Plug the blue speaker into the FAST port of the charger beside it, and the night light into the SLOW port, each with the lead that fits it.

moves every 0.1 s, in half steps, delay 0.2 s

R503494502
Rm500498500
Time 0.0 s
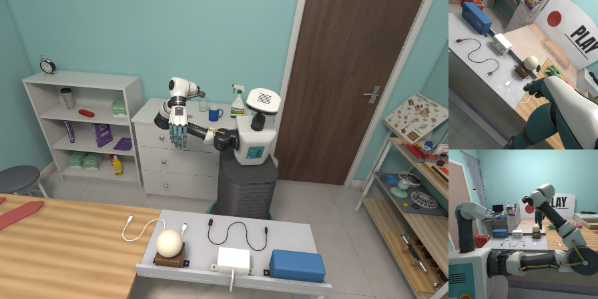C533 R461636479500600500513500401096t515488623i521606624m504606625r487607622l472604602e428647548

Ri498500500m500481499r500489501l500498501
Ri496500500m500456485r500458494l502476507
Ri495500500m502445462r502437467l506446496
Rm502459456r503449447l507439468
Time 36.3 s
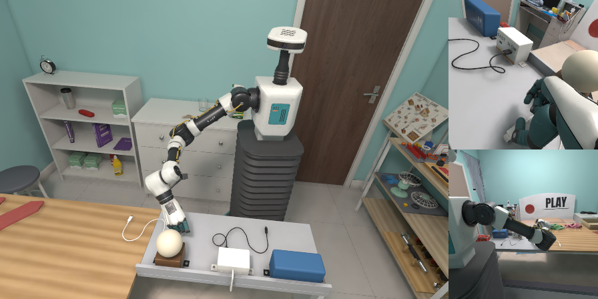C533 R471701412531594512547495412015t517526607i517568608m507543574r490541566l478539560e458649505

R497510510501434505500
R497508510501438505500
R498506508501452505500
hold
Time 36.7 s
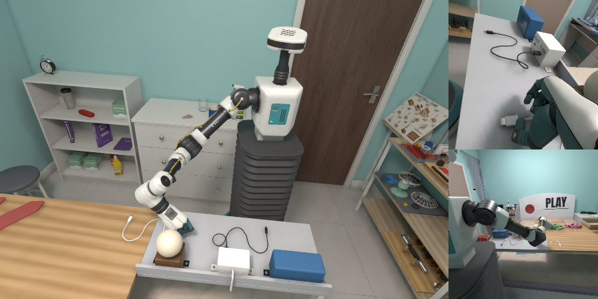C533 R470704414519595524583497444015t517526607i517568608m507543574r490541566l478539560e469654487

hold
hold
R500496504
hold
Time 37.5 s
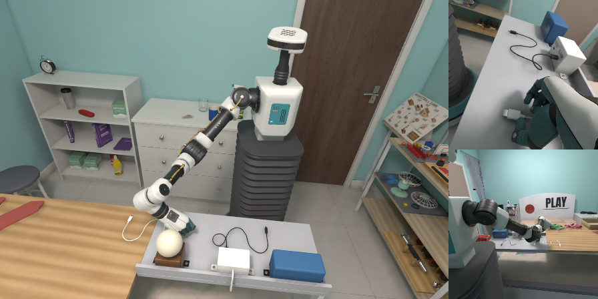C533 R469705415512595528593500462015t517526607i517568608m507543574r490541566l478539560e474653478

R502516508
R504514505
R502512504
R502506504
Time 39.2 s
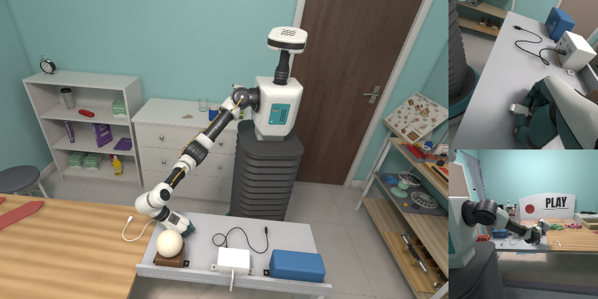C533 R469711417512595528593499464005t518532606i518560607m507543573r490541565l479539559e475655479

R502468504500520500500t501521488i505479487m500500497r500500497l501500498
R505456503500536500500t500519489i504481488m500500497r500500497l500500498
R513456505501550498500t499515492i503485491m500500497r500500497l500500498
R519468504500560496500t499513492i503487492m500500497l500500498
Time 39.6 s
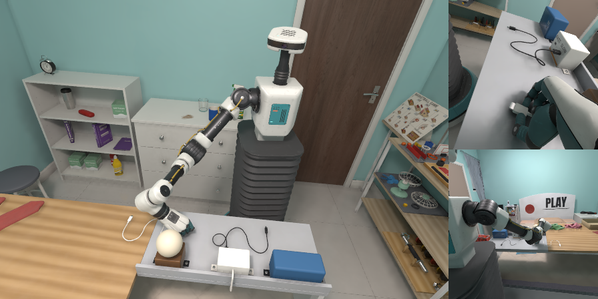C533 R469708417514595527589500455004t520532607i518560608m507543569r490541561l479540556e473655482

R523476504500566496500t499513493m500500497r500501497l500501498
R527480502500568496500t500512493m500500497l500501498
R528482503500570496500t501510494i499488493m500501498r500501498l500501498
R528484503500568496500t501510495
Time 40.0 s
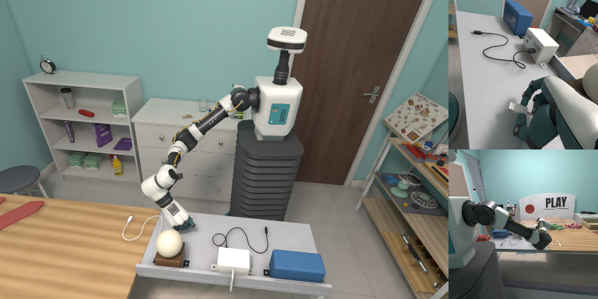C533 R473702417526595519563499422004t518533606i522560608m507543565r490541558l479540553e461652500

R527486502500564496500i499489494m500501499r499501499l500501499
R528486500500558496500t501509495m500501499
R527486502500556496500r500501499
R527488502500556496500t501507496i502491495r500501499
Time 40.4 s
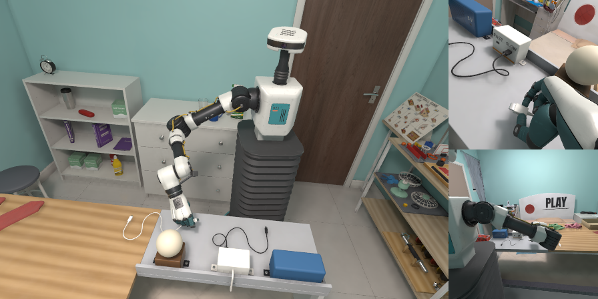C533 R478700417534594506521498402005t518533606i518560609m507544563r490542557l478542551e452642516

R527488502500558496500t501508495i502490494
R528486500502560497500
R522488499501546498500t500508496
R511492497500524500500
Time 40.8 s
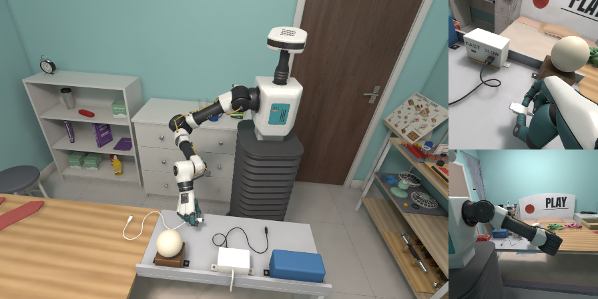C533 R484698417536593492481499402005t519533606i519560609m507545563r490543556l478542551e453644523

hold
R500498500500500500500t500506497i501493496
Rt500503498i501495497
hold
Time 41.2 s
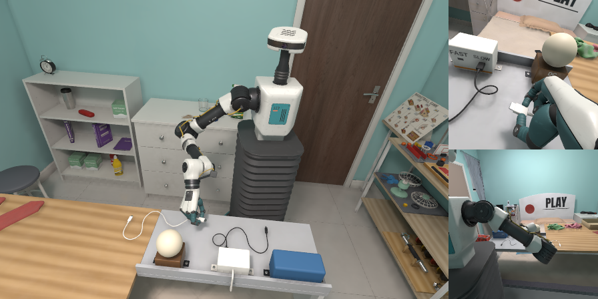C533 R486696416535593487466499406005t518532606i518560608m507545563r490543556l478542551e459654525

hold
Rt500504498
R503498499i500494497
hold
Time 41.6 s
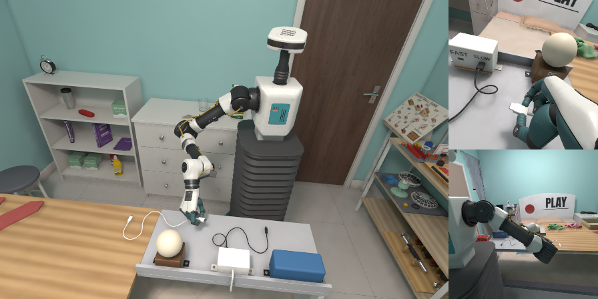C533 R486697417535593487466499406005t518532606i519560608m507545563r490543556l478542551e459653526

hold
R501498498i501494497
hold
R503498499
hold
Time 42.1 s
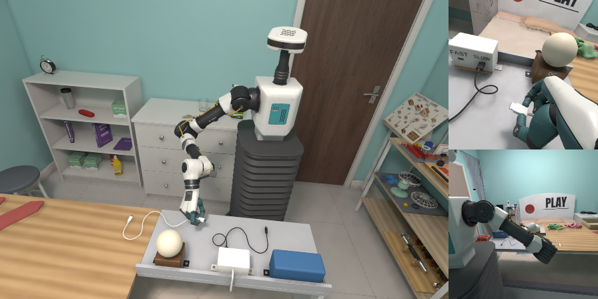C533 R486697416535593487466499406005t518532606i518560608m507545563r490543556l478542551e459654525

hold
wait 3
B500505499
B500516499
B501529498
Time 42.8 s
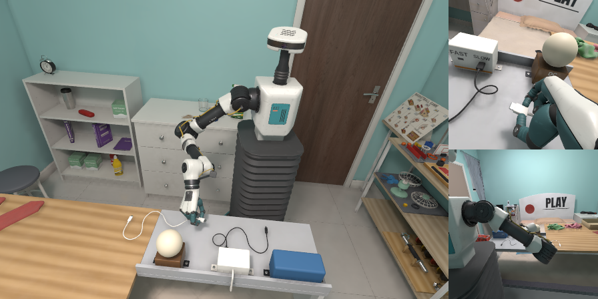C533 R486697416535593487466500406005t518532606i518560608m507545563r490543556l478542551e459654525

B501540497
B502550496
B502558495
B502563494
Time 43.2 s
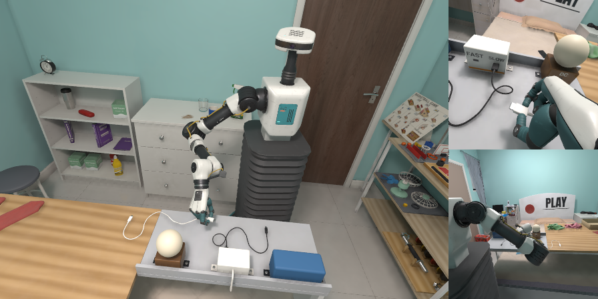C533 R498697418535593487466499406005t518532606i518560608m507545563r490543556l478542551e470655527

B501565494
B502566495
B502565495
B502560495
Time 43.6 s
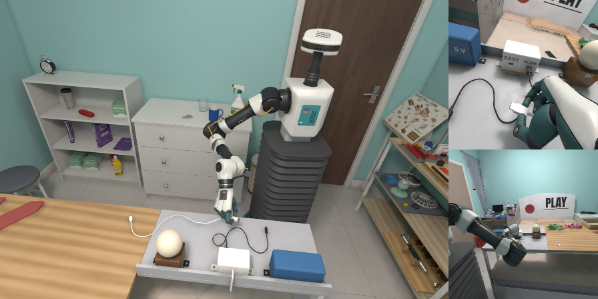C533 R523697420535593486464499407005t518532606i518560608m507545563r490543556l478542551e496654529

B501553495
B501545496
B501535497
B500523498
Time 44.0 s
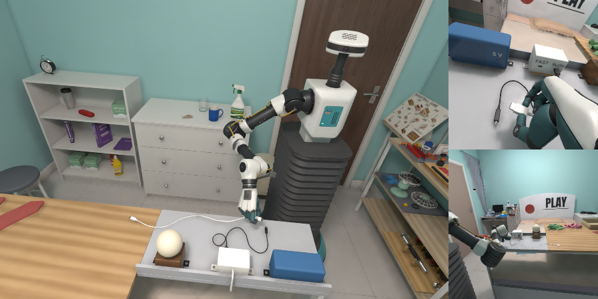C533 R546697421535593485463499407005t518532606i518560608m507545563r490543556l478542551e521654531

B500511499
hold
hold
hold
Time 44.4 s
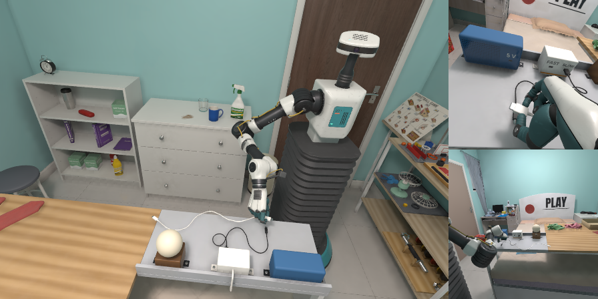C533 R554697421535593485462499407005t518532606i518560608m507545563r490543556l478542551e532654532

hold
hold
hold
hold
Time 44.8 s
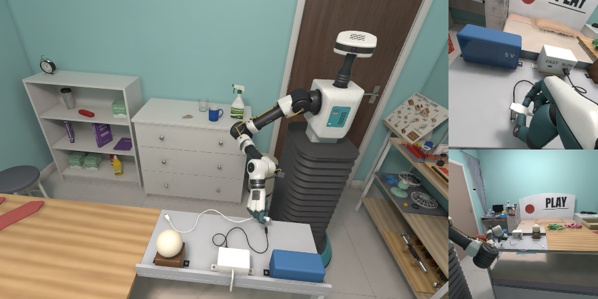C533 R554697421535593485462500407005t518532606i518560608m507545563r490543556l478542551e532654532

hold
hold
hold
hold
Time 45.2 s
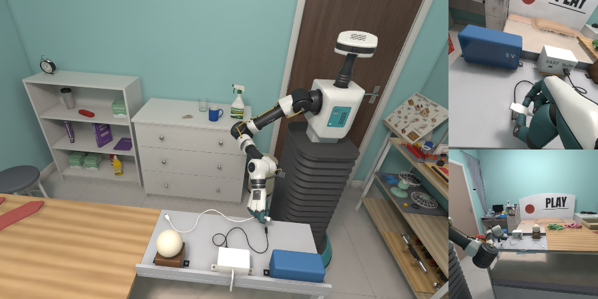C533 R554697421535593485462499407005t518532606i518560608m507545563r490543556l478542551e532654532

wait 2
R488500481498516499500
R470502464497532498500
R456504446497548498500
R447506440497558498500t500506497i502493497
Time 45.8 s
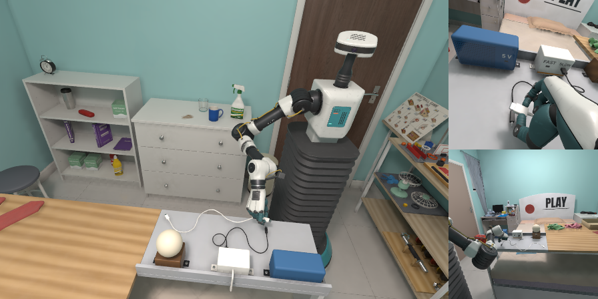C533 R553697420534592484459499409005t518532606i518560608m507545563r490543556l478542551e534656531

R452506448497560498500t500507496i502491496
R459504466497558498500t500508495i502490495
R463502480494562499500t500509495i501489494
R464502486494566499500t500510494
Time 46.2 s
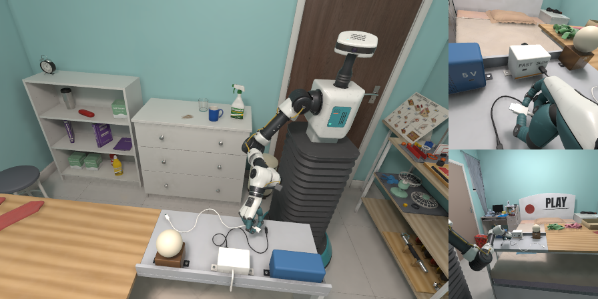C533 R541699408527591468425499434005t518532606i519560608m507545563r490543556l478542551e548670521

R465502488495568497500t501511494i502488493
R466502491495570497500
R467502492497566498500
R472502492496556500500t500510495
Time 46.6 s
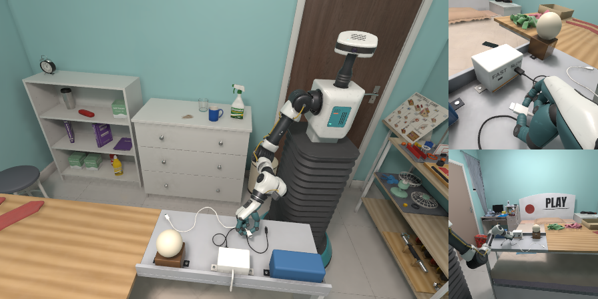C533 R533700404511589456403499474005t518533606i518560608m507545563r490543556l478542551e560676512

R483500497497534501500
R495498501t500508496i502490495
Rt500505497i501493496
Rt500504498i501494497
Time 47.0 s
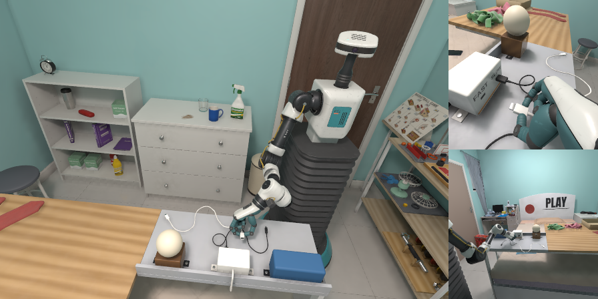C533 R528701403497588453400500507005t518533606i518560608m507545563r490543556l478542551e568678502

hold
hold
hold
hold
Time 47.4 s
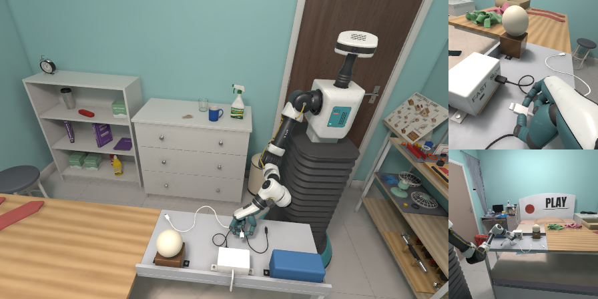C533 R527700403497588453400500507005t518532606i518560608m507545563r490543556l478542551e569678501

R499496502
hold
hold
R503496502
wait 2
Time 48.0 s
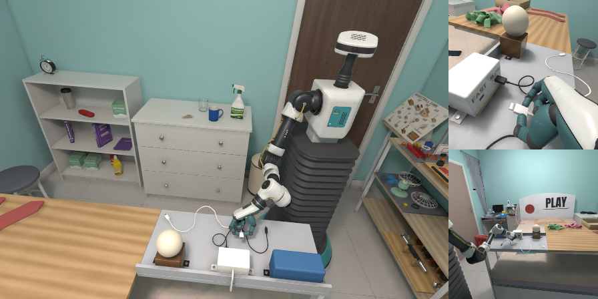C533 R527700403497588453400500507005t518532606i518560608m507545563r490543556l478542551e568677501

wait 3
R499498483512502500500
R497500463522502502500
R498500450525500501500
R499502451522500502500
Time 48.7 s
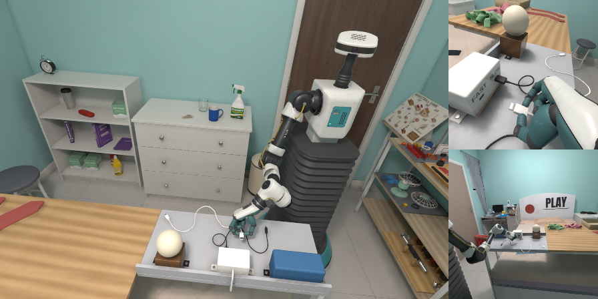C533 R527701402497589455400500507005t518532606i518560608m507545563r490543556l478542551e569677499

R499496455
R501496468
R500496484
R502496497500500500500
